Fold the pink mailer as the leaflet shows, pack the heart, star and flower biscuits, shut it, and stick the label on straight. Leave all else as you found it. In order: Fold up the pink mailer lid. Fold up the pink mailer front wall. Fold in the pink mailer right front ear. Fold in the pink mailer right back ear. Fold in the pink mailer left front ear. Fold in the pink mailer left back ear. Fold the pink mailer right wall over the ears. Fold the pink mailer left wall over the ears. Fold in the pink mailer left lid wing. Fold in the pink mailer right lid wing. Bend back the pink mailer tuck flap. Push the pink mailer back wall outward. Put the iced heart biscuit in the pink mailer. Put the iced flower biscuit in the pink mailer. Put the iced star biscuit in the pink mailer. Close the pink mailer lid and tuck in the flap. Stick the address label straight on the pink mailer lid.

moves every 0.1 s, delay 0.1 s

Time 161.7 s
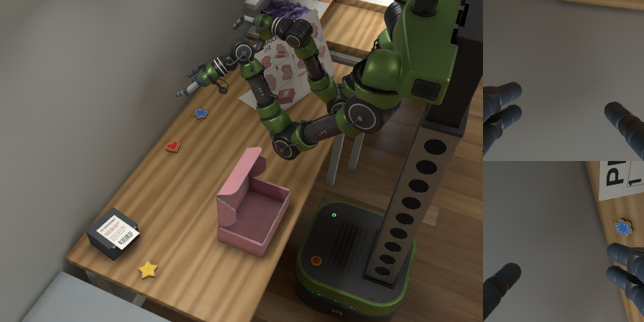C549 R502757631430564530547574451078t500452645i512547647m488547647e595808603 L456765574430565530461500408075t500547645i512454646m488454647e545796539

B506492500
hold
hold
hold
hold
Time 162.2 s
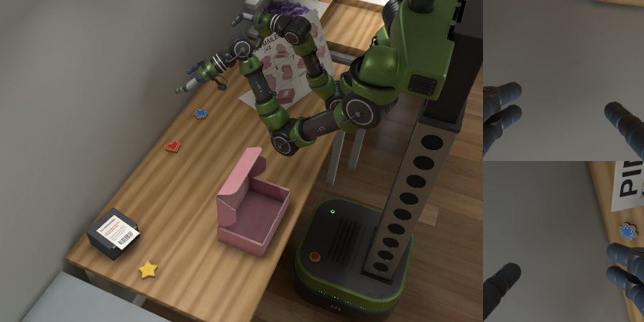C549 R501757633430564530547574452078t500452645i512547647m488547647e594808608 L455765577430564530461501408075t500547645i512454646m488454647e544796543

hold
hold
hold
hold
R495509497500498496500 L498510498499499497500
R486521495499497491500 L494522498497499493500
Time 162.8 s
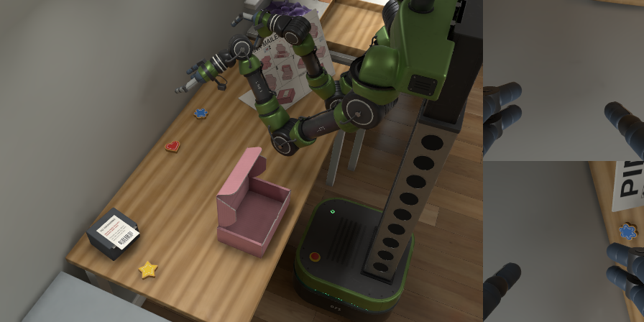C549 R501757634430564530547574452078t500452645i512547647m488547647e594808608 L455765577430564530461500408075t500547645i512454646m488454647e544796543

R475538492498494485500 L488540497494498487500
R466550489497492480500 L483553496492497482500
R460560486496491476500 L480564495491496479500
R457565484495490473500 L479570495491495477500
R456567484494490473500 L479573495491495475500
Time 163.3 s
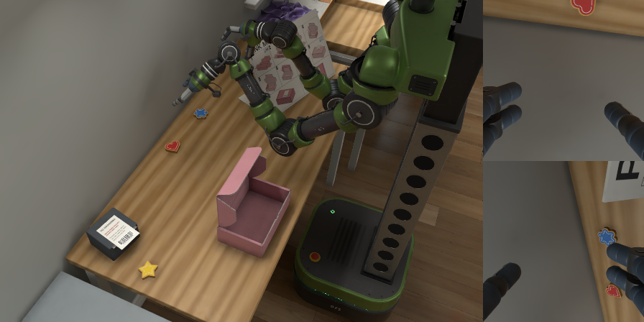C549 R490775630444580523567559455078t500452645i512547647m488547647e588805609 L450783575444580522464500407075t500547645i512454646m488454647e541794542

R456568484493490473500 L478573494491494475500
R455569484492490473500 L479571494492494476500
R455569484492491473500 L481566494492494478500
R456567485491492474500 L484555495494494481500
R459563486491493476500 L489542496495496486500
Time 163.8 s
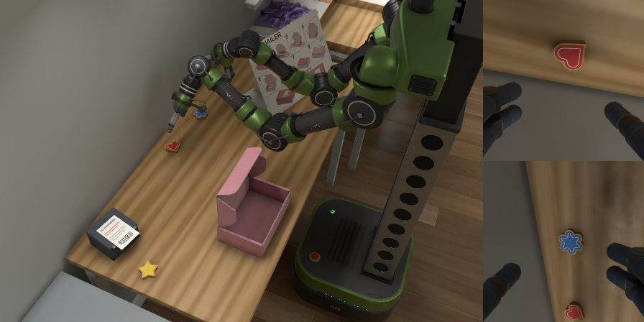C549 R474800623473596511587529461078t500452645i512547647m488547647e578798609 L442809573469594510471500404075t500547645i512454646m488454647e534788543

R466552489492494480500 L494525497497497491500
R475539491494495485500 L498512498
R486523495
R494511497
R499504499499500499500
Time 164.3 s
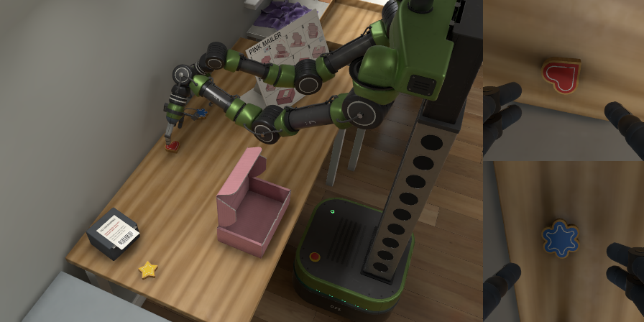C549 R461820619499600501594501466078t500452645i512547647m488547647e563784610 L439821572482598505475500403075t500547645i512454646m488454647e528782544

hold
hold
hold
R501506501 L501507501
R501514502500501501500 L502515501
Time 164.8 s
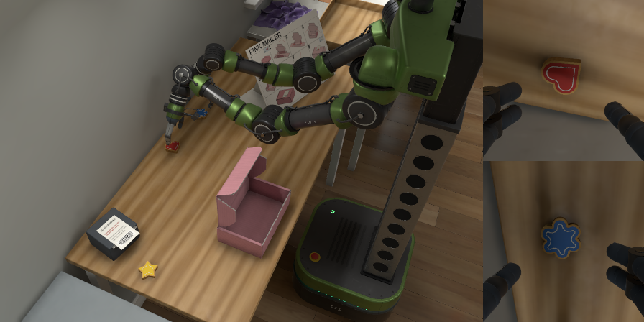C549 R461821618500600500594500466078t500452645i512547647m488547647e562783610 L439821572482598505475500403075t500547645i512454646m488454647e528782544

R501525503500502500500 L502525502
R501532503500503500500 L502531502
R500533503 L502533501
R501531502 L502531500
R501526501500501501500 L502526500
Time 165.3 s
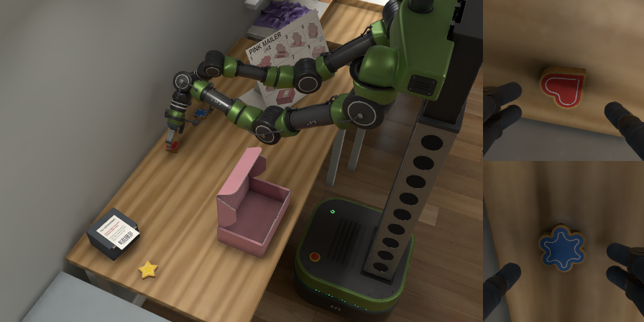C549 R461830619500600500593500464078t500452645i512547647m488547647e563784610 L439830573482598505475500403075t500547645i512454646m488454647e529783544

R502521500 L502521500
R501514500 L502514500
hold
hold
hold
